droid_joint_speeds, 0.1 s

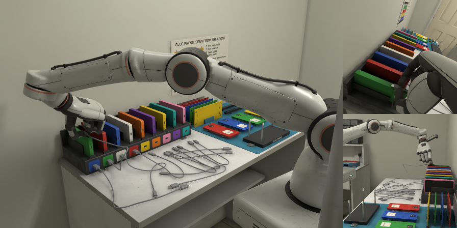R joints -44 63 40 -80 113 99, 711 375 128, 30 -5 -95, 13 -99 9, 0, tips 25 52 154, 26 80 156, 9 64 89, -14 62 80, -31 59 72. Torso joints 518. Base. Camera -317 684 572, 79 -51 -34, -55 -84 -2

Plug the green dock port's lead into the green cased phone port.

[0.00, 0.00, 0.00, 0.00, 0.00, 0.00, 1.00, 0.000, 0.000, 0.000, 0.000, 0.000, 0.000, 0.000, 0.000, 0.000, 0.000, 0.000, 0.000, 0.000, 0.000, 0.000, 0.000, 0.000, 0.000, 0.00]
